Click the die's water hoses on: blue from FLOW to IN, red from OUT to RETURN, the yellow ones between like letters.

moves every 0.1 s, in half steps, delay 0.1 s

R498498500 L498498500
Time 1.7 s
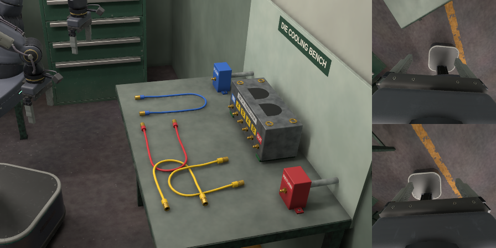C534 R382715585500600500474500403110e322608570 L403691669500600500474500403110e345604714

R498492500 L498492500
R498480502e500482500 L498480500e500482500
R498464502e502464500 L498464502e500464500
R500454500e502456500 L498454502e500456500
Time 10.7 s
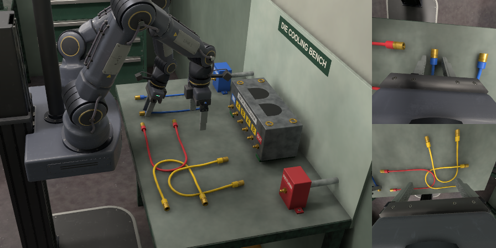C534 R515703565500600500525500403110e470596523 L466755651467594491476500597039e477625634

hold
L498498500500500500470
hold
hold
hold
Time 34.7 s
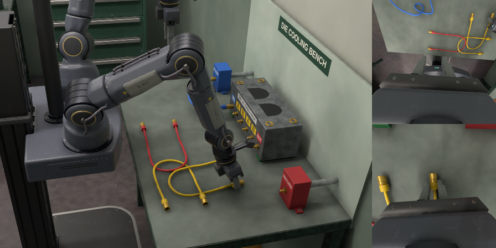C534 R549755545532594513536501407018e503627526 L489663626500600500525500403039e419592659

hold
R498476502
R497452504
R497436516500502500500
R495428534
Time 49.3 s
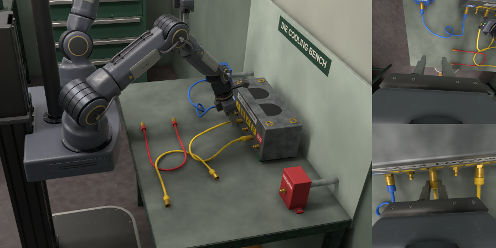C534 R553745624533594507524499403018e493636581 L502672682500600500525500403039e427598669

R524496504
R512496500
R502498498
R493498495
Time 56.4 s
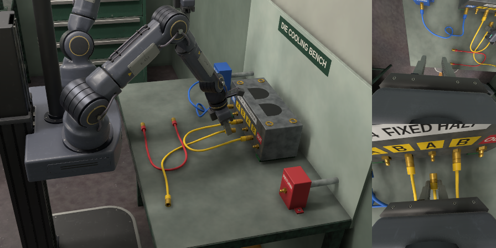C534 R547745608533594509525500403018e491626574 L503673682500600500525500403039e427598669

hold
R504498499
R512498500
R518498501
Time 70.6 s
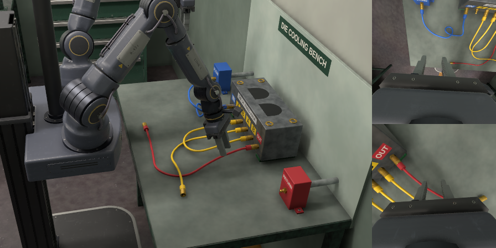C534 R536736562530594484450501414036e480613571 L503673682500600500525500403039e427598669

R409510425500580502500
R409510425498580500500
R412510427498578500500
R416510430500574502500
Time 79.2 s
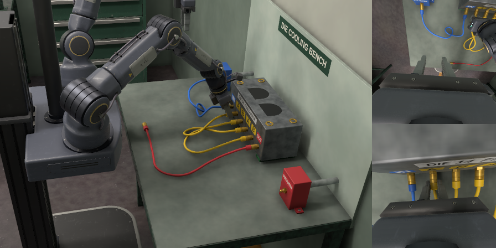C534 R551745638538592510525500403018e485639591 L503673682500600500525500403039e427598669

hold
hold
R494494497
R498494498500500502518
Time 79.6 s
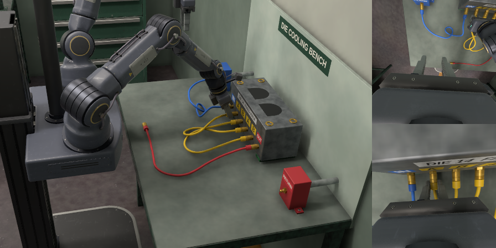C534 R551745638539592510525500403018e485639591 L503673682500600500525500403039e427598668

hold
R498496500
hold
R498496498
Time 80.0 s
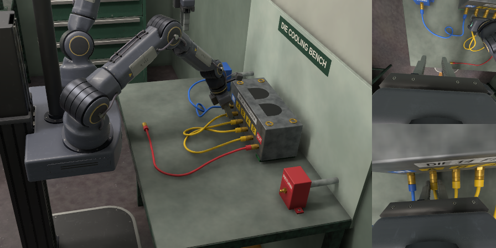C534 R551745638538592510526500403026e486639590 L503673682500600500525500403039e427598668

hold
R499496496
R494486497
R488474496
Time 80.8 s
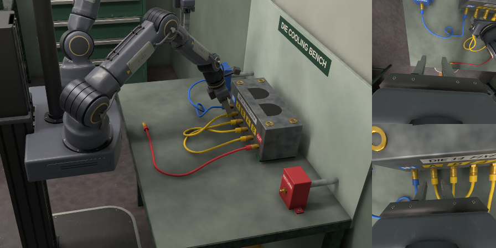C534 R543736636537592513533500406036e482628587 L503673682500600500525500403039e427598669

R396490481498444502500
R382504481500432502503
R378508480500428502500
R372510480497426504504
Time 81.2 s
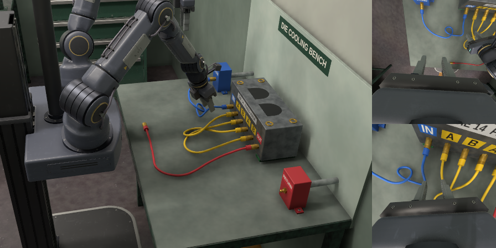C534 R519736632526592528573500432036e479617578 L503673682500600500525500403039e427598669

R376510480498428502500
R372510480498426502500
R372510480496426501500
R374510478496428501500
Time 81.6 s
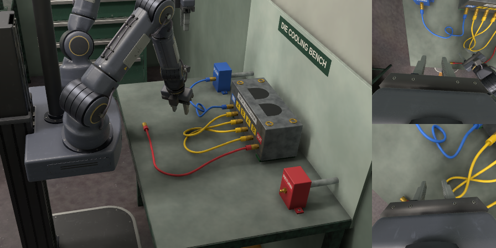C534 R495738629510593535597499474040e480614572 L503673682500600500525500403039e427598669

R382508479498432502500
R396508481498440502500
R427506486498458500500
R461504494500478500500
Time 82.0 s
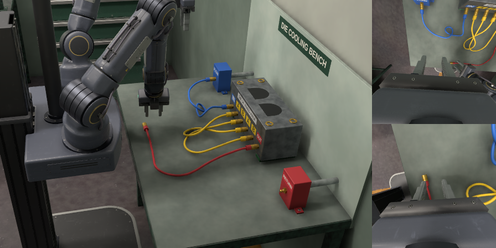C534 R471740625493594533598500522040e481614572 L503673682500600500525500403039e427598669

R482500497500490502500
hold
hold
R498500498
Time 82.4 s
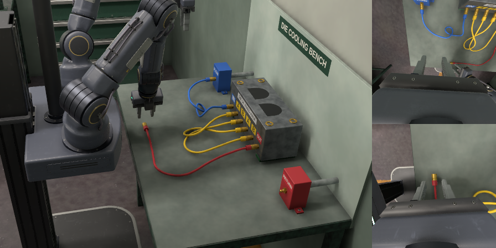C534 R468740624490594533596500529040e483615571 L503673682500600500525500403039e427598669

R498500498
R498502498
R500516498
R498532498
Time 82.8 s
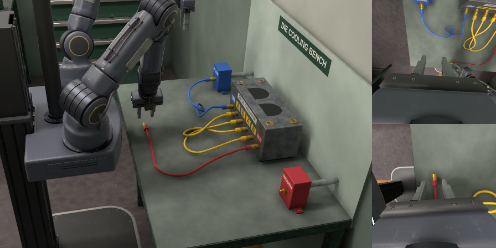C534 R468741624490594533596500529040e482616572 L503673682500600500525500403039e427598669

R496546499502502498500
R498552500
R498548500
R500538498
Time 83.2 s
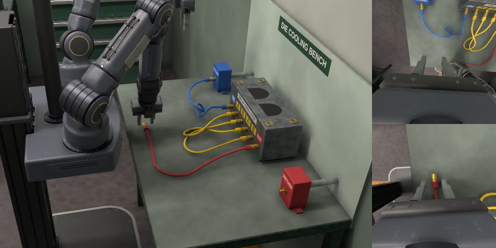C534 R467751624491594533596499528040e477622585 L503673682500600500525500403039e427598669

R500520498
R498506498500500500500
hold
R498498498500500500470
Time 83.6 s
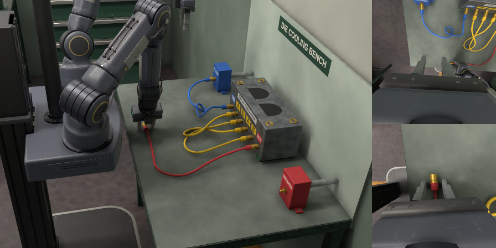C534 R467755624491594533596500528040e477624587 L503673682500600500525500403039e427598669

hold
hold
hold
hold
hold
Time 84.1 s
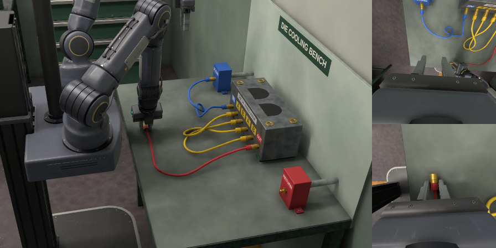C534 R467755624491594533596500528018e477624587 L503673682500600500525500403039e427598669

hold
hold
R498478498
R500454498
R501434496
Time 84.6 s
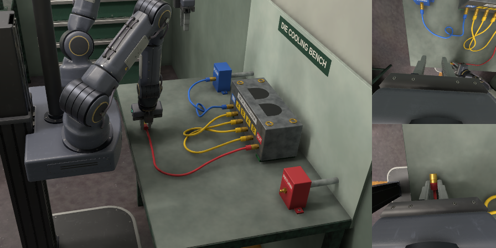C534 R468749624491594533596499528018e478620583 L503673682500600500525500403039e427598669

R503430492500502500500
R515442480500508500500
R528462464500516500500
R550482441500526500500
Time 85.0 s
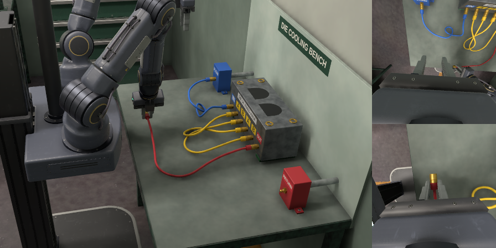C534 R472738619494594534598499519018e481612568 L503673682500600500525500403039e427598669

R567494422500534500500
R582498406500540500500
R589500401500544500500
R589500399500544500500
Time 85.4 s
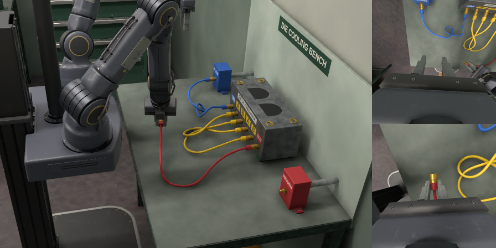C534 R488738601503594535600500492018e484609555 L503673682500600500525500403039e427598669

R592498395500544500500
R592498395500546500500
R589500399498546500500
R594498395498546500500
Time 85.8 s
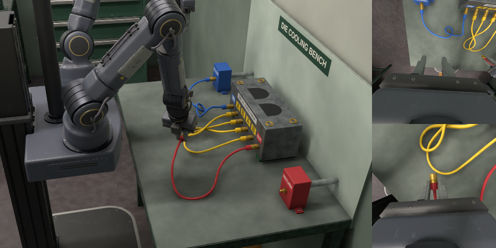C534 R509738579514594532591500459018e489609536 L503673682500600500525500403039e427598669

R592498395500544500500
R589498397500544498500e504520412
R592498395498546498500e500522421
R589498397498546500500e501522433
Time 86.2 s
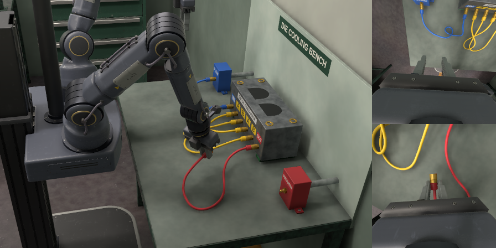C534 R530737556524594525572500430018e490613515 L503673682500600500525500403039e427598669

R589500399500544500500e503524444
R591500397500544500500
R589498399500544498500
R577496411500540498500
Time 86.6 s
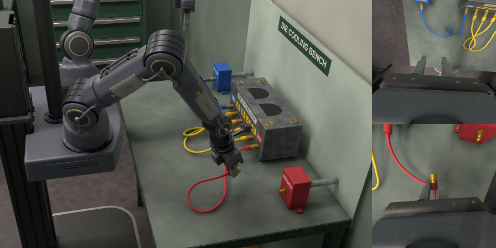C534 R550738534531594516544500410018e491619504 L503673682500600500525500403039e427598669

R567500424500534500500
R557508446498524500500
R547518469498514498500
R538524490498506498500
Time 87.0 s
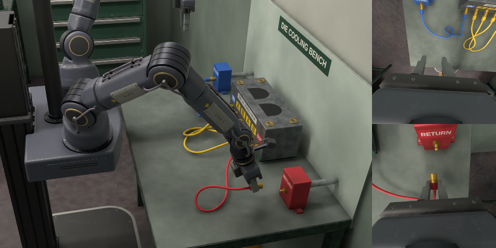C534 R564741522533594509525500403018e494625501 L503673682500600500525500403039e427598669

R528524500
R521520505500500500500
R515516504
R506506503
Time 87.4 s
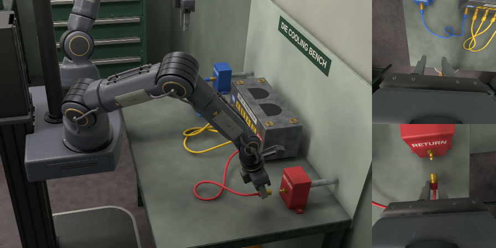C534 R569745522533594509525500403018e499631502 L503673682500600500525500403039e427598669

R500500502
hold
R498498500
hold
R506496501
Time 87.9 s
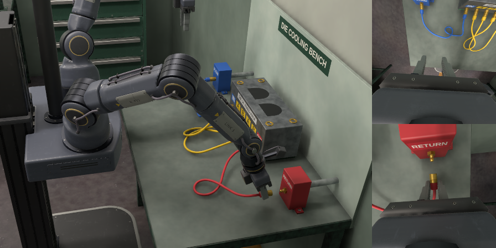C534 R569745523533594509525500403018e499631503 L503673682500600500525500403039e427598669

R512496504
R517496505498502500500
R521496505
R521498507500500500500
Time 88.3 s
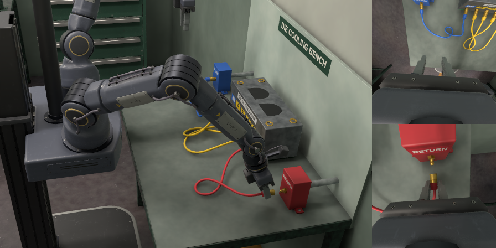C534 R573745523533594508524499403018e501633504 L503673682500600500525500403039e427598669

R519498507
R518498503
R517498505
R517496505
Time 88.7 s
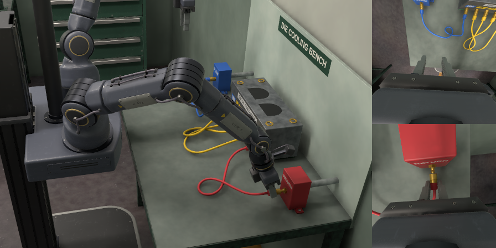C534 R577745524533594508524500403018e503636505 L503673682500600500525500403039e427598669

R515496504
R521496505
R527494506
R531494507
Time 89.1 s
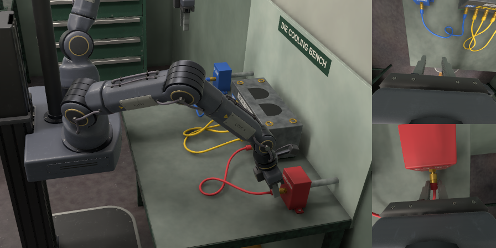C534 R579745525531595508524500403018e504638505 L503672682500600500525500403039e427598669

R533494507
R531492507
hold
R522494503
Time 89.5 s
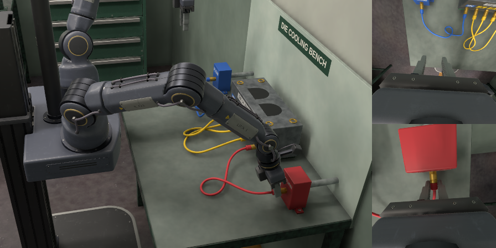C534 R579745525529595508524500403018e504639506 L502672681500600500525500403039e427598669

R512496502
R500496500
R492496499
R492496499
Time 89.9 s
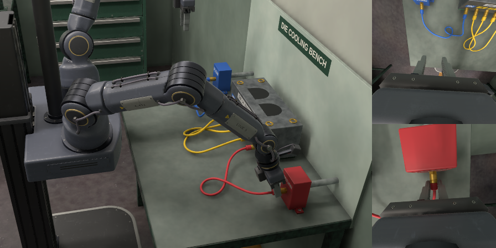C534 R579745525532594508524500403018e504637506 L503673682500600500525500403039e427598669

R492496499
hold
hold
R496496501
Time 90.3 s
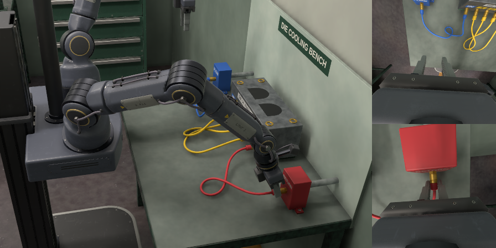C534 R579745525534594508524500403018e503637505 L503673682500600500525500403039e427598669

R500496502500500500518
R502496500
R500496500
R500496500500500500500
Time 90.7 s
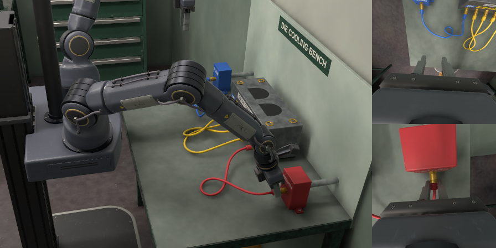C534 R579745525533594508524500403018e503637506 L503672682500600500525500403039e427598669

hold
hold
R496496499
R492484499
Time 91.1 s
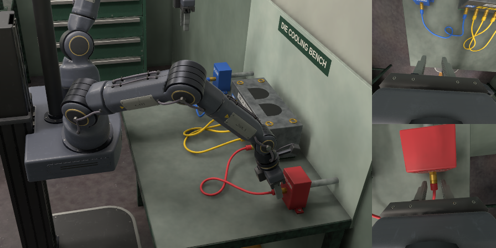C534 R580745525533594508524500403036e503637506 L503673682500600500525500403039e427598669

R485466496
R461438492
R435412486500500500512
R412400478
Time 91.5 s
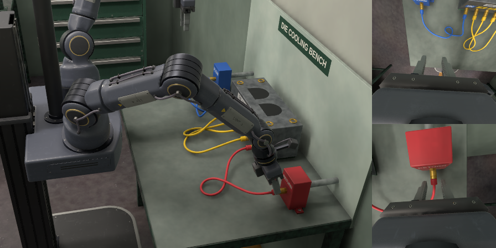C534 R574735524534594508524500403036e495624503 L503673682500600500525500403039e427598669

R397400473500500500524e399410472
R404414477
R422434481
R457466491
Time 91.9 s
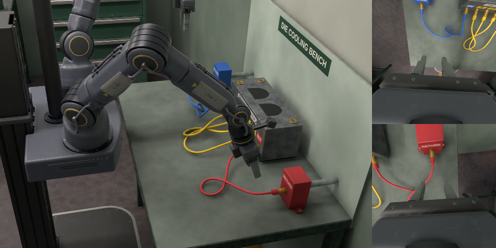C534 R554715519534594508524499403059e474607499 L503672682500600500525500403039e427598669

hold
hold
hold
hold
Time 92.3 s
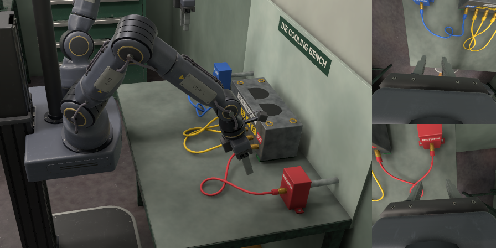C534 R551712518534594508524500403060e473606499 L503673682500600500525500403039e427598669

hold
R498498500
hold
hold
